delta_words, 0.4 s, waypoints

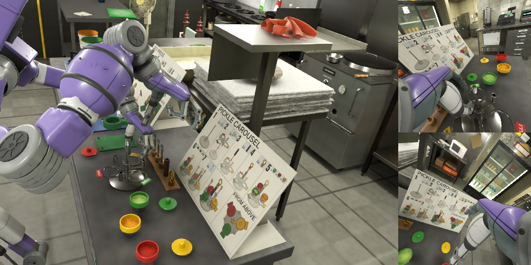R -29 385 716, 0 100 0, 99 0 16, 96, tips 15 -12 123, 23 106 124, 6 106 125, -10 40 66. L -145 640 952, -11 93 -35, -93 4 38, 35, tips 15 -22 124, 24 -72 125, 6 -72 125, -10 -40 66. Base. Camera 748, 5 49 87, 99 -11 0

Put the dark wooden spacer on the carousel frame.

R right 0t500500500i499500500m499500500r500500500 L right 86 up 17 away 26 tipaway 16 ccw 2 tipright 7 open 1t500501500i500500500m500500501r500500499 B500500500
